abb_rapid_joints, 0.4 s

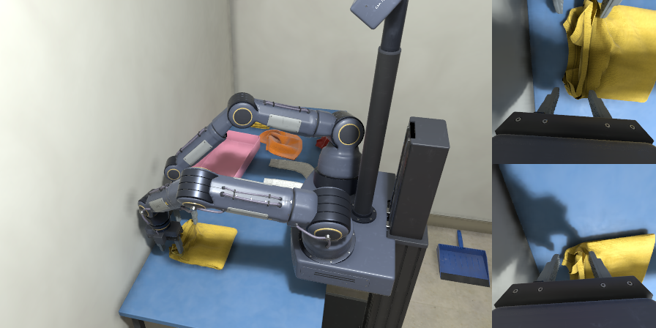R joints -20 81 -14 55 1 54 107, 575 -7 44, -10 7 -99, -99 0 10, 56. L joints 7 73 14 65 -35 54 -67, 575 135 43, -10 -9 -99, -99 0 10, 56. Torso joints 592. Base. Camera 26 1032 1159, 23 -76 -60, -96 -27 -3
T_ROB_R: MoveAbsJ [-20.0,81.4,-14.1,55.5,0.6,53.6,107.3], vmax, fine, tool0;
T_ROB_R: g_MoveTo 56.2;
T_ROB_L: MoveAbsJ [6.8,73.0,13.6,65.0,-35.4,53.7,-66.7], vmax, fine, tool0;
T_ROB_L: g_MoveTo 56.5;
Set_torso [591.7];
Set_base [0.0,0.0,0.0];

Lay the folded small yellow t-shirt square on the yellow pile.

T_ROB_R: MoveAbsJ [-20.5,80.5,-14.4,56.5,0.4,52.3,107.4], vmax, fine, tool0;
T_ROB_L: MoveAbsJ [6.3,72.2,13.3,65.5,-35.8,53.0,-66.1], vmax, fine, tool0;
Set_base [0.2,0.0,0.0];
